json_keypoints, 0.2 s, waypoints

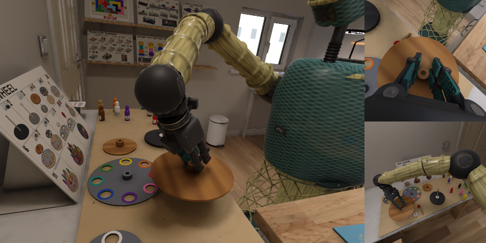R 670 180 1006, -51 -24 -82, -42 91 0, 27. Camera 882 577 1282, -36 -86 -38, -93 35 9
{"arm": {"points": [731.6, 208.9, 1104.6, 679.7, 159.0, 1005.7, 659.8, 201.9, 1005.8]}}

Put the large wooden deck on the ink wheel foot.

{"arm": {"points": [729.6, 157.0, 1126.1, 675.4, 111.2, 1027.5, 659.6, 145.2, 1027.5]}}
